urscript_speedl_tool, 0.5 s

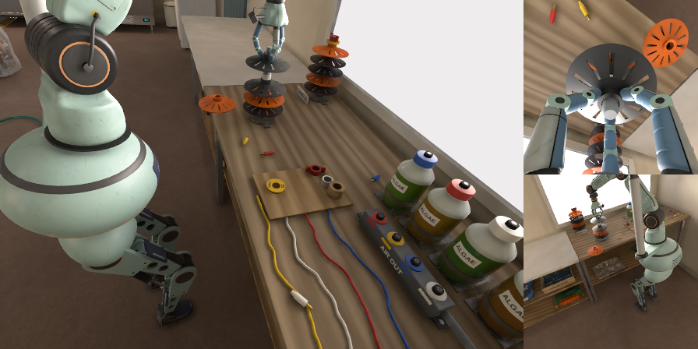R 54 279 909, 0 100 0, -28 0 96, 32, tips 0 -24 146, 21 12 145, -22 11 146. Base. Camera 1324, 7 67 74, 99 -10 0

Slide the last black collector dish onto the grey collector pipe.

speedl(in_tool([0.002, -0.001, 0.081, 0.00, 0.00, 0.00]), a=5)
rq_move(221)
set_thumb([0.000, -0.019, 0.007])
set_index([0.026, 0.012, 0.013])
set_middle([-0.026, 0.015, 0.013])
set_base([0.000, 0.000, 0.000])
